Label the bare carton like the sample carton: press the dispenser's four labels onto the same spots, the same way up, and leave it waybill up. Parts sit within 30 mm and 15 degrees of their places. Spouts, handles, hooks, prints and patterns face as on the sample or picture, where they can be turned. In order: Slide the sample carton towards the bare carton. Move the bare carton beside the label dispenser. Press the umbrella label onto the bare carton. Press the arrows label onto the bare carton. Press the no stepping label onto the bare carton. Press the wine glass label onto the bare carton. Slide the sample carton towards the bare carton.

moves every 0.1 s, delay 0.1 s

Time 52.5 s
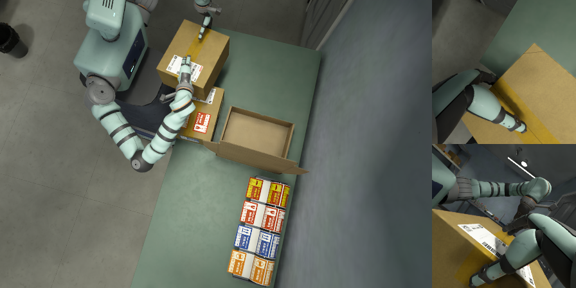C579 R466737374491580560520442579081t522484601i518583606m503587605e425753285 L485736412474576440471434430081t513499606i518402600m504400602e470692494

B500499501
B500497501
B500496501
B500495501
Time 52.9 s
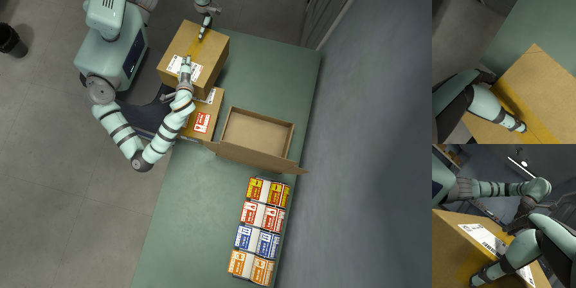C579 R467737374491580560520443579081t522484601i518583606m503587605e425753284 L485736412474575440471434430081t513499606i518402600m504400602e470692493

B500493502
B500492503
B500491503
B499490502
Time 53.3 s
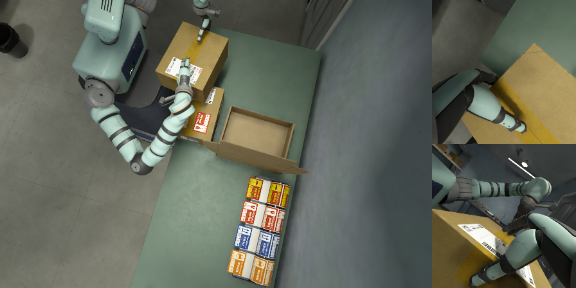C579 R466737371491580560519443580081t522484601i518583606m503587605e425753282 L484736410475576439471434430081t513499606i518402600m504400602e469692491

B499490502
B500490503
B500490503
B500491503
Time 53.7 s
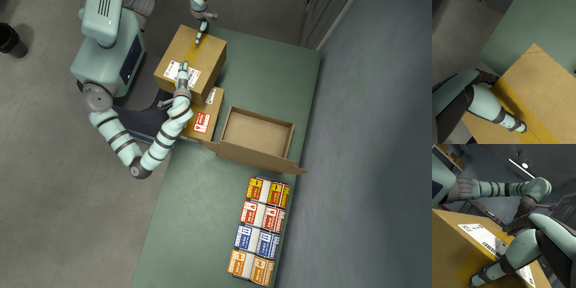C579 R464736367490580560519442580081t522484601i518583606m503587605e424753278 L482736406475576439472434430081t513499606i518402600m504400602e466692488

B500492503
B500492502
B500493502
B500495502
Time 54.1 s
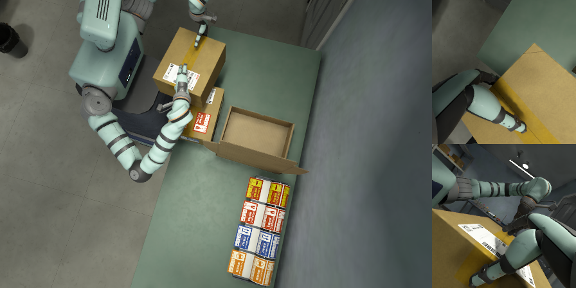C579 R463737365490580560518443580081t522484601i518583606m503587605e424753275 L481736404476575439472434430081t513499606i518402600m504400602e464692485

B500496501
hold
hold
B500499500
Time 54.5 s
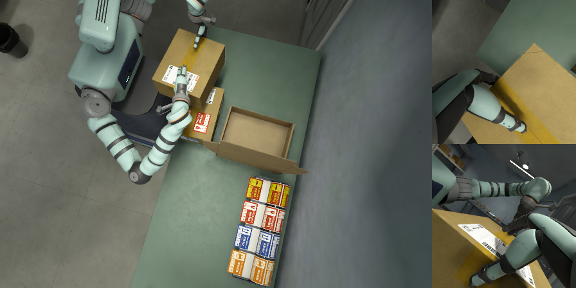C579 R463737363489580560518442580081t522484601i518583606m503587605e424753273 L480736402476576439473435430081t513499606i518402600m504400602e464692483

B500497501
B500496502
B500495502
B500493502
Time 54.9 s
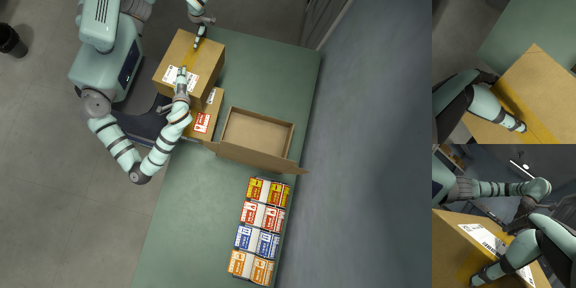C579 R463737363489580560518443580081t522484601i518583606m503587605e424753273 L480736402476575439473434430081t513499606i518402600m504400602e463692483

B500491502
B500491502
B500491503
B500490503
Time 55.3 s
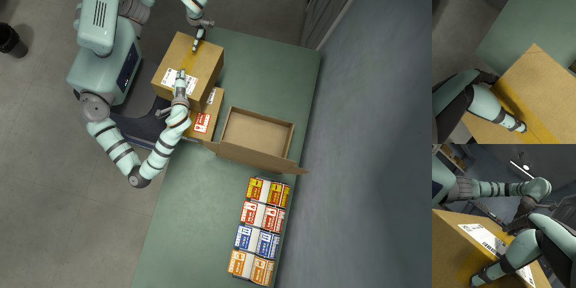C579 R462737359489580560517442580081t522484601i518583606m503587605e423753269 L479736399477576439473434429081t513499606i518402600m504400602e461692480

B500490503
B500490503
B500491502
B500492502
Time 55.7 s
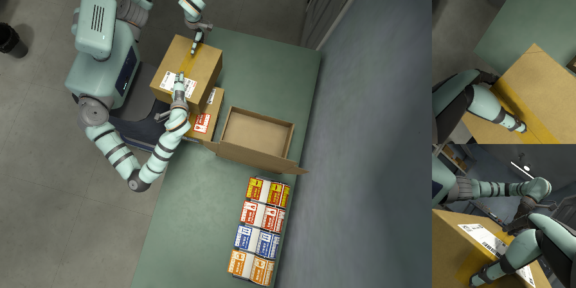C579 R461737356488580559516443580081t522484601i518583606m503587605e423753266 L477736395477576439474434429081t513499606i518402600m504400602e459692476

B500492502
B500493502
B500495502
B500497501
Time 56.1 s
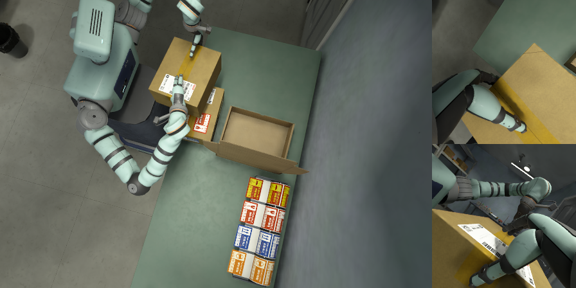C579 R460737353488580559516442580081t522484601i518583606m503587605e423753263 L476736393477576438474434429081t513499606i518402600m504400602e458692473

B500498500
hold
B500499501
B500497501
